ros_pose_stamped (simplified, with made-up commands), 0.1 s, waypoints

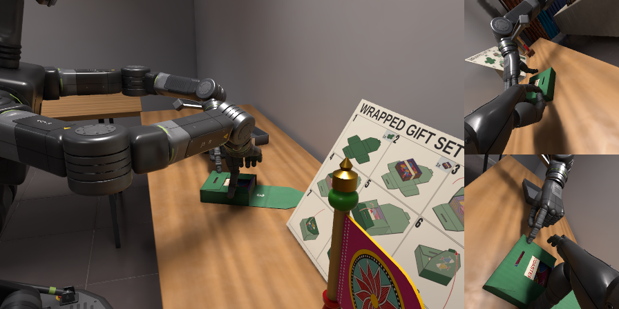R 589 -230 788, 3 5 -100, 50 87 6, 96, tips 15 -36 107, 21 128 109, 4 129 110, -13 130 106, -29 121 88. L 577 -105 788, -1 -20 -98, 5 98 -20, 0, tips 33 -78 95, 29 -110 121, 6 -40 64, -10 -38 58, -22 -37 55. Base. Camera 299 -1102 1211, 28 89 -35, 95 -31 -2
right_pose: {position: {x: 0.5889, y: -0.2304, z: 0.7878}, orientation: {x: 0.258, y: 0.966, z: 0.028, w: 0.007}}
right_gripper: {position: 0.0960}
right_thumb: {thumb_x: 0.0152, thumb_y: -0.0363, thumb_z: 0.1067}
right_index: {index_x: 0.0213, index_y: 0.1283, index_z: 0.1085}
right_middle: {middle_x: 0.0035, middle_y: 0.1289, middle_z: 0.1095}
right_ring: {ring_x: -0.0125, ring_y: 0.1298, ring_z: 0.1056}
right_little: {little_x: -0.0294, little_y: 0.1210, little_z: 0.0883}
left_pose: {position: {x: 0.5771, y: -0.1054, z: 0.7879}, orientation: {x: -0.026, y: -0.995, z: 0.100, w: 0.003}}
left_gripper: {position: 0.0000}
left_thumb: {thumb_x: 0.0330, thumb_y: -0.0776, thumb_z: 0.0949}
left_index: {index_x: 0.0289, index_y: -0.1104, index_z: 0.1213}
left_middle: {middle_x: 0.0057, middle_y: -0.0403, middle_z: 0.0641}
left_ring: {ring_x: -0.0101, ring_y: -0.0379, ring_z: 0.0584}
left_little: {little_x: -0.0220, little_y: -0.0375, little_z: 0.0547}
base: {forward: 0.0000, left: 0.0000, turn_left: 0.000}

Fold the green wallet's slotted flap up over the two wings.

right_pose: {position: {x: 0.5886, y: -0.2301, z: 0.7874}, orientation: {x: 0.258, y: 0.966, z: 0.028, w: 0.007}}
right_thumb: {thumb_x: 0.0152, thumb_y: -0.0367, thumb_z: 0.1062}
right_index: {index_x: 0.0213, index_y: 0.1300, index_z: 0.1070}
right_middle: {middle_x: 0.0036, middle_y: 0.1295, middle_z: 0.1090}
right_ring: {ring_x: -0.0125, ring_y: 0.1310, ring_z: 0.1047}
right_little: {little_x: -0.0306, little_y: 0.1247, little_z: 0.0835}
left_pose: {position: {x: 0.5777, y: -0.1035, z: 0.7799}, orientation: {x: -0.025, y: -0.996, z: 0.087, w: 0.002}}
left_thumb: {thumb_x: 0.0331, thumb_y: -0.0777, thumb_z: 0.0950}
left_index: {index_x: 0.0269, index_y: -0.0985, index_z: 0.1249}
left_middle: {middle_x: 0.0057, middle_y: -0.0402, middle_z: 0.0648}
left_ring: {ring_x: -0.0101, ring_y: -0.0380, ring_z: 0.0583}
left_little: {little_x: -0.0217, little_y: -0.0377, little_z: 0.0553}
base: {forward: 0.0000, left: 0.0000, turn_left: -0.001}
